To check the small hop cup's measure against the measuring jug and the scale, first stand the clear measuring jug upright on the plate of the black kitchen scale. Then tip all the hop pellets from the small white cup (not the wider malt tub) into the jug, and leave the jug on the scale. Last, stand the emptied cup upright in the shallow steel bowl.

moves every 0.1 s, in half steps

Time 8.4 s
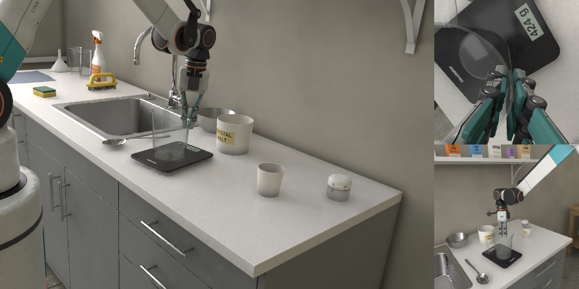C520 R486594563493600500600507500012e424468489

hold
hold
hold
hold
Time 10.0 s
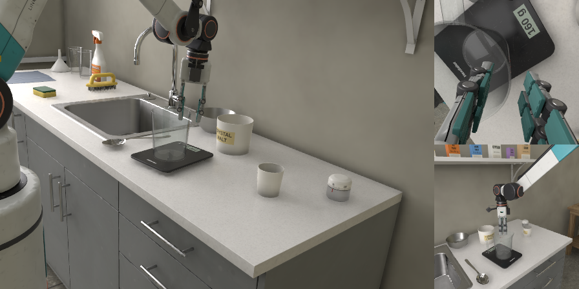C520 R487585563493600499600507500040e422466486

R533438479492496499500
R561460462483490497500
R575486452477486496500
R575504450473482496540
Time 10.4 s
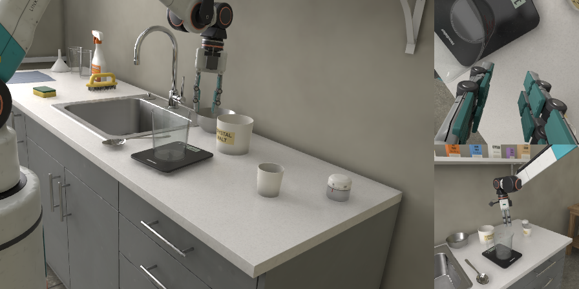C520 R500579555496599485600506508040e425467486

R575514448471482494540
R575518448470482493540
R573522448472480490540
R571526448472480488538
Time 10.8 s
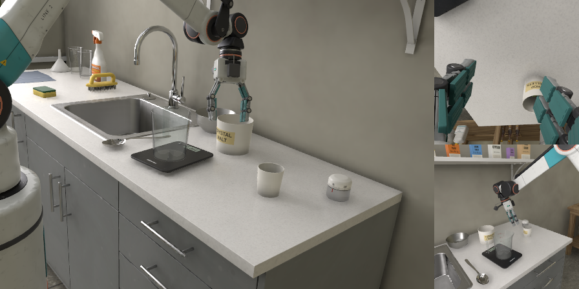C520 R516584544504593465598503521080e433474491

R569530449472482488500
R569532451472482488500
R567536451472480488500
R561540452474482488500
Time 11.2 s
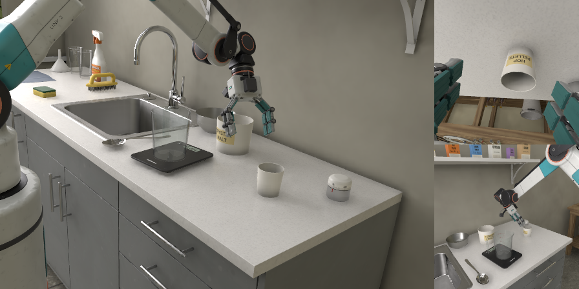C520 R530591534516585449594502533105e441482495

R550538460480486489500
R539536467484488490500
R525530476491492493500
R512522484
